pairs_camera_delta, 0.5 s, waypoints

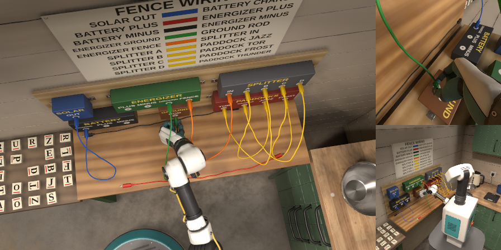R -44 -7 1239, 19 -68 71, -96 3 29, 1, tips 14 35 124, 16 58 126, 7 45 63, -10 43 56, -22 42 51. Base. Camera 1293, 0 -27 -96

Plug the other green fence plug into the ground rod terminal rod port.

position x=+1 y=-2 z=+0 rotation rx=+0.2 ry=+0.1 rz=+0.1 grip=-1 thumb thumb_x=+3 thumb_y=+21 thumb_z=-8 index index_x=+4 index_y=-21 index_z=-9 middle middle_x=+0 middle_y=+0 middle_z=+0 ring ring_x=+0 ring_y=+0 ring_z=+0 little little_x=+1 little_y=-1 little_z=+0 | base forward=+0 left=+0 turn_left=+0.0
